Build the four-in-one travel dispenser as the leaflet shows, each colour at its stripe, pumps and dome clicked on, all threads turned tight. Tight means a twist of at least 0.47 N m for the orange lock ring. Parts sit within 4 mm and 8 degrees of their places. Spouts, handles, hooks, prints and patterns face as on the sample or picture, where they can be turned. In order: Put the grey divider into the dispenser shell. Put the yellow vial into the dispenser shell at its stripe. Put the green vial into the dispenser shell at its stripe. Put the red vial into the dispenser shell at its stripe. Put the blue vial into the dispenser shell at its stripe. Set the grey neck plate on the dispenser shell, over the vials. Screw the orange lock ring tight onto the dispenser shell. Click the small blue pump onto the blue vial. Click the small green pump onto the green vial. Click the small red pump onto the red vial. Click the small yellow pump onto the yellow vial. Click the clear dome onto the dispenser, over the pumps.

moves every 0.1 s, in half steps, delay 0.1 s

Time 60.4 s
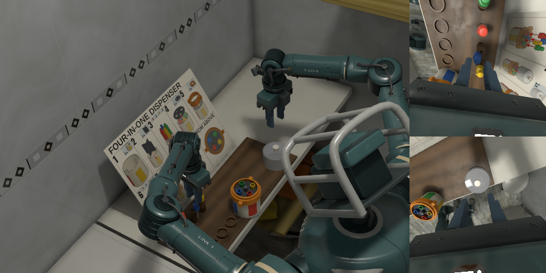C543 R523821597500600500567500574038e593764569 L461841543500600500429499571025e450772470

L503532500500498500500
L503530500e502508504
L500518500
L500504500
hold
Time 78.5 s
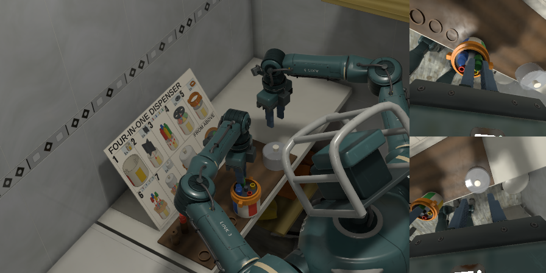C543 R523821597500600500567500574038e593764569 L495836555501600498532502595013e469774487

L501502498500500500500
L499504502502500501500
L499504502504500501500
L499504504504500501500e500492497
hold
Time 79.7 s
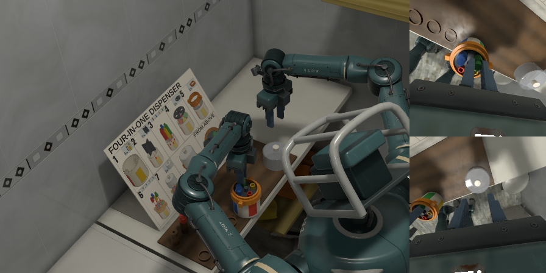C543 R523821597500600500567500574038e593764569 L495837556500600501532499595013e468773486

L500526500
L498538499
L498546499
L500548497497500500504
L500548497
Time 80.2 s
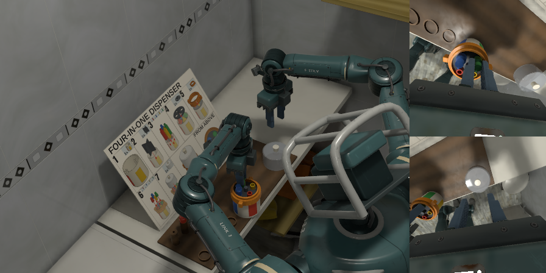C543 R524820597500600500567500574038e593764569 L495839556500600502531498595013e468775486

L500546497
L498534499
L498522499
L500510497
L500500497
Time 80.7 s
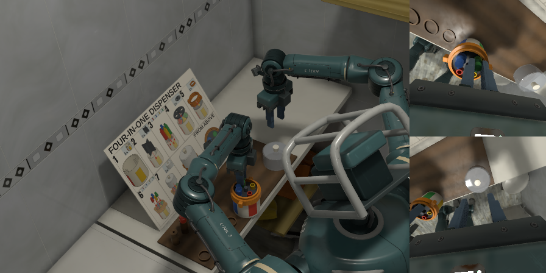C543 R523821597500600500567500574038e593764569 L495838556500600501531499595013e468775486

hold
L498500499
L500500500
hold
L500500500500500500510
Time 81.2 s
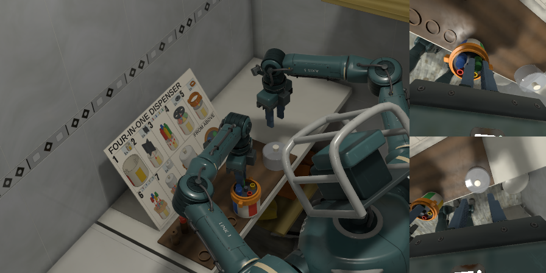C543 R523820597500600500567500574038e593764569 L495838556500600500531500595013e468774486

L500500500500500500506
hold
hold
L500498500
L500484500
L496468499
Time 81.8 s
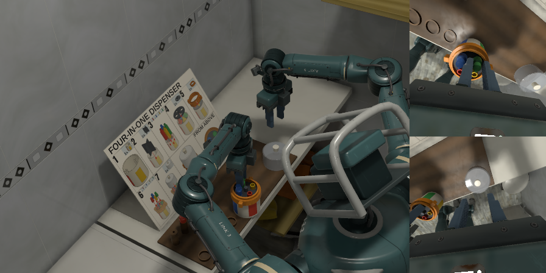C543 R523820597500600500567500574038e593764569 L495838556500600500531500595019e468774486

L470460486500506500500e481472482
L445460471500512500500
L418482456500516500500
L399508448500518500500
L396524446498520499500e432508437
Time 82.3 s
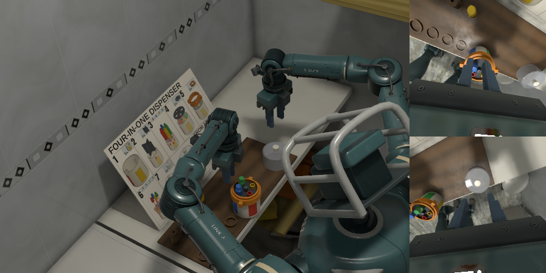C543 R523820597500600500567500574038e593764569 L481830548500600501540499592019e455770475

L395526445500520500500
L402526448499520502500
L410526453499518502500
L437524468500512500500
L462522481500506500500
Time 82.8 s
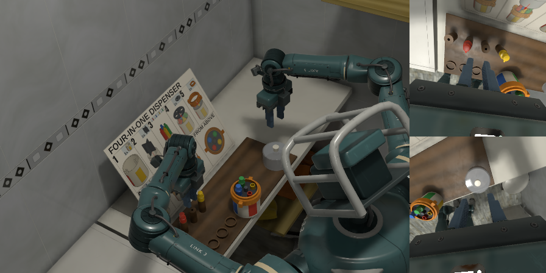C543 R523821597500600500567500574038e593763569 L454837534500600501556499583019e442774459

L483512493
hold
L500500500
hold
L500500500500502500500
hold
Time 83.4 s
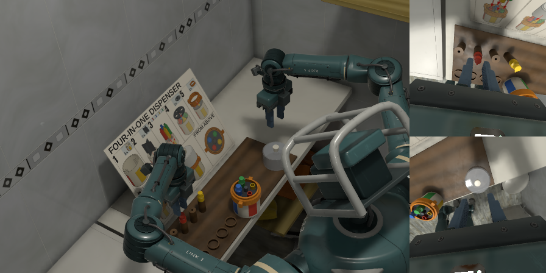C543 R523821597500600500567500574038e593763569 L451839532500600501557499582019e441775458

L500508500500498500506e502498504
L502520501e502502504
L503528500500498500500
L503530500498496499500
L500524500
